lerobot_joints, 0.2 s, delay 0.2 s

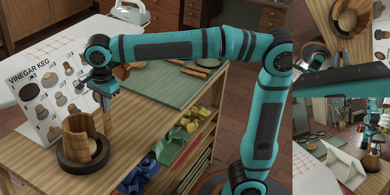R joints -37 -4 99 0 85 128, 507 333 208, 0 -1 -100, 100 -1 0, 10. Camera -172 965 938, 49 -63 -60, -79 -62 0
{"j1.pos": -36.9, "j2.pos": -3.9, "j3.pos": 98.9, "j4.pos": -0.4, "j5.pos": 85.1, "j6.pos": 127.5, "grip.pos": 9}

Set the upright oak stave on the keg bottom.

{"j1.pos": -42.2, "j2.pos": -0.1, "j3.pos": 97.1, "j4.pos": 0.1, "j5.pos": 82.8, "j6.pos": 136.7, "grip.pos": 0}
